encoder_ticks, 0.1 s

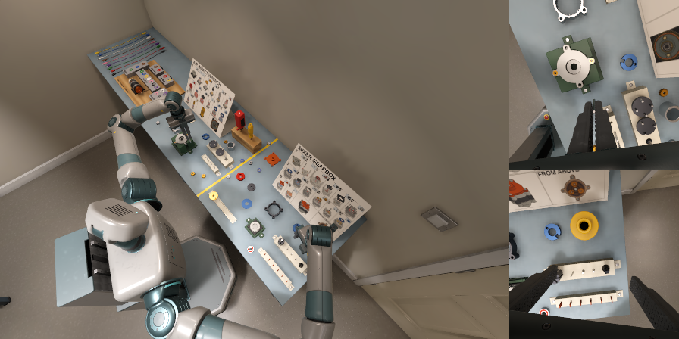R joints 102 43 -90 101 -80 96 -121, 602 -239 153, 0 0 -100, 0 -100 0, 128. L joints 136 100 -111 124 -82 114 -58, 336 559 145, 0 -1 -100, 100 9 0, 5. Torso joints 637. Base. Camera 345 -317 1173, 20 45 -87, 91 -42 -1
3210,2539,1020,3199,1141,3140,667,128,3600,3190,786,3454,1118,3349,1384,5,637,0,0,2048

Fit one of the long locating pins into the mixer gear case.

3210,2538,1020,3199,1140,3140,668,128,3476,3231,928,3399,1089,3377,1274,0,637,0,0,2048
